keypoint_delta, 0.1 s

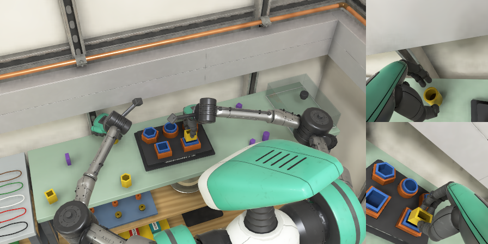R 26 1060 960, -1 100 1, -27 -1 96, 17, tips 15 28 124, 24 60 126, 6 61 125, -10 43 56, -22 42 51. L -249 1108 993, 9 97 22, 77 7 -63, 44, tips 15 -17 125, 24 -76 126, 6 -76 126, -10 -40 66, -22 -39 60. Base. Camera 1975, 0 73 69, 100 0 0

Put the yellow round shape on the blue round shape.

R501509499496501515504501486t504529489i497484494m499486494r500500500l500500500 L500511500493498506506500495t500495500i500506500m500506500r500500500l500500500
